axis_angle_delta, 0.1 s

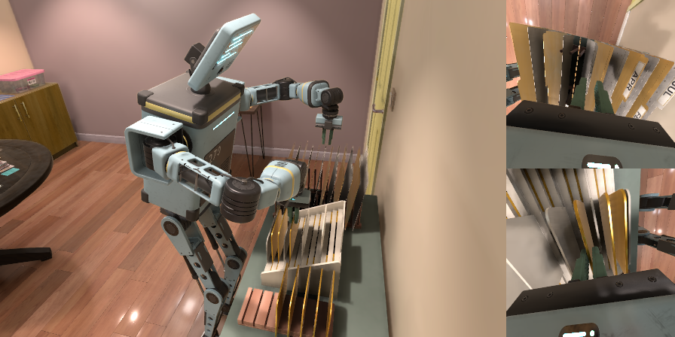R 403 -64 921, 1 0 -100, -99 -10 -1, 8. L 437 373 1044, -4 0 -100, 100 9 -4, 17. Base. Camera 647 -995 1686, -34 80 -49, 93 36 -5

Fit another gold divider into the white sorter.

right position: 0.0 0.0 0.0; rotation: -0.12 0.99 0.09 0.1; gripper: 1.9
left position: 0.0 0.0 0.1; rotation: -0.02 -0.98 0.18 0.1
base: 0.0 0.0 0.0
